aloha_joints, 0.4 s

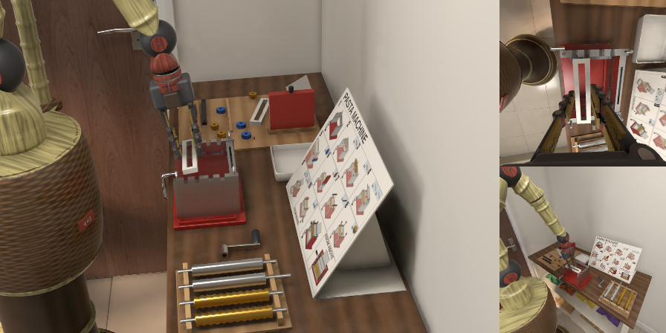R joints -28 -3 34 122 -8 18 96, 394 179 150, 15 3 -99, 86 48 15, 33. Torso joints 275. Base. Camera 1177 -1131 1026, -37 77 -52, 91 40 -5
[-0.482, -0.051, 0.602, 2.134, -0.135, 0.309, 1.670, 0.25, 0.275, 0.000, 0.000, 0.000]

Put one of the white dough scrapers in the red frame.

[-0.475, -0.037, 0.607, 2.134, -0.080, 0.283, 1.613, 0.19, 0.275, 0.000, 0.000, 0.000]
